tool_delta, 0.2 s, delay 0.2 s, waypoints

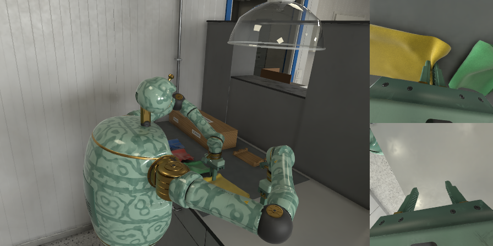R 343 604 785, -1 100 0, 88 1 48, 68. L 183 729 1178, 2 100 -1, -55 2 83, 8. Base. Camera 1644, 2 34 94, 100 -5 0

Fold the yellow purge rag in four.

R500500500500500500500 L500497496500500499497 B500500499
